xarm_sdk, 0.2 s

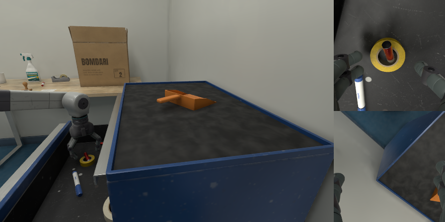R 526 -112 1261, 0 0 -100, 0 100 0, 126, tips 0 -75 146, 12 74 147, -12 74 147. L 582 583 709, 0 0 -100, 93 -37 0, 74, tips 0 45 146, 12 -46 147, -12 -45 146. Camera 262 -63 1159, 77 52 -37, 56 -83 1
right.set_servo_cartesian([526.1, -112.0, 1261.0, -179.9, -0.1, 179.9])
right.set_gripper_position(850)
right.move_thumb(0.0, -74.9, 145.6)
right.move_index(11.5, 73.6, 146.7)
right.move_middle(-11.5, 73.6, 146.7)
left.set_servo_cartesian([582.4, 582.6, 708.9, -179.8, 0.0, 68.1])
left.set_gripper_position(497)
left.move_thumb(0.0, 45.2, 145.5)
left.move_index(11.5, -46.0, 146.6)
left.move_middle(-11.5, -45.3, 146.4)

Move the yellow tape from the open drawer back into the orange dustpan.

right.set_servo_cartesian([526.1, -112.0, 1261.2, -179.9, -0.1, 179.9])
left.set_servo_cartesian([582.1, 583.2, 679.6, -179.8, 0.1, 67.7])
left.set_gripper_position(437)
left.move_thumb(0.0, 46.2, 145.5)
left.move_index(11.5, -44.0, 146.6)
left.move_middle(-11.5, -43.2, 146.4)
